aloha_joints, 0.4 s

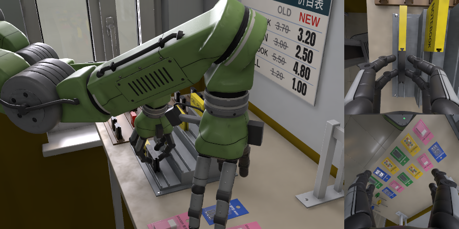R joints 49 -23 86 55 106 163 24, 337 -491 1052, 0 0 -100, 83 56 0, 126, tips 18 -74 147, 18 74 147, -18 74 147, -18 -74 147. L joints -49 18 24 55 118 134 -17, 424 -114 889, 5 26 -97, 98 -22 -1, 24, tips 19 20 146, 18 -20 146, -18 -14 145, -18 14 145. Torso joints 805. Base. Camera 30 -833 1429, 48 75 -46, 84 -55 -2
[-0.849, 0.315, 0.419, 0.962, 2.052, 2.345, -0.290, 0.19, 0.019, 0.020, 0.146, 0.018, -0.020, 0.146, -0.018, -0.014, 0.145, -0.018, 0.014, 0.145, 0.853, -0.399, 1.504, 0.953, 1.857, 2.849, 0.413, 1.00, 0.018, -0.074, 0.147, 0.018, 0.074, 0.147, -0.018, 0.074, 0.147, -0.018, -0.074, 0.147, 0.805, 0.000, 0.000, 0.000]

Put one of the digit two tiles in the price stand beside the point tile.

[-0.849, 0.314, 0.420, 0.962, 2.050, 2.346, -0.291, 0.22, 0.019, 0.022, 0.146, 0.018, -0.022, 0.146, -0.018, -0.020, 0.146, -0.018, 0.020, 0.146, 0.853, -0.399, 1.505, 0.953, 1.857, 2.849, 0.413, 1.00, 0.018, -0.074, 0.147, 0.018, 0.074, 0.147, -0.018, 0.074, 0.147, -0.018, -0.074, 0.147, 0.805, 0.000, 0.000, 0.000]
